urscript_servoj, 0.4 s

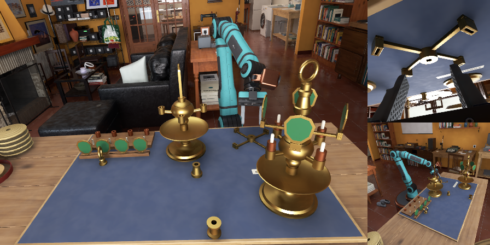R joints -23 -24 131 -25 33 35, 526 139 926, 70 5 -71, -7 100 0, 57. Base. Camera 1421 156 1405, -83 -28 -47, -28 96 -8
servoj([-0.3948, -0.4265, 2.2890, -0.4351, 0.5680, 0.6049])
rq_move(122)
set_base([0.000, 0.000, 0.0000])

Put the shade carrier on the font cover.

servoj([-0.3956, -0.4127, 2.2935, -0.4482, 0.5523, 0.6190])
set_base([0.000, 0.000, 0.0001])
